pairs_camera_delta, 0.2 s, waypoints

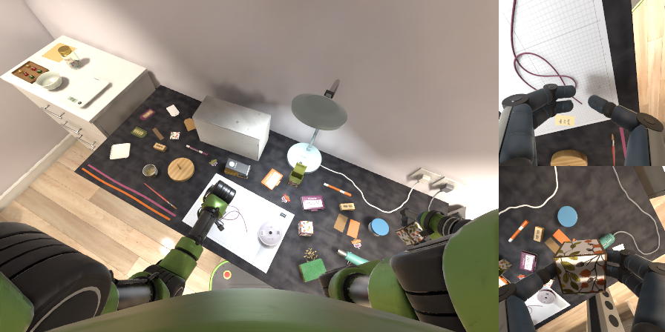R 525 221 729, 3 45 89, 46 79 -41, 50, tips 0 -34 133, 12 34 134, -12 34 134. L -161 232 962, -5 44 90, -80 52 -30, 17, tips 0 17 129, 12 -16 131, -12 -18 131. Base. Head 0 62. Camera 1015, 0 -47 -88

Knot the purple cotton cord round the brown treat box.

R: position x=+0 y=+0 z=+0 grip=-15 thumb thumb_x=+0 thumb_y=+3 thumb_z=-1 index index_x=+0 index_y=-3 index_z=-1 middle middle_x=+0 middle_y=-3 middle_z=-1 | L: position x=+11 y=-9 z=+1 rotation rx=+2.2 ry=-0.3 rz=-4.7 grip=-3 thumb thumb_x=+0 thumb_y=-1 thumb_z=-1 index index_x=+0 index_y=+2 index_z=-1 middle middle_x=+0 middle_y=+2 middle_z=-1 | base forward=+0 left=+0 turn_left=+0.0
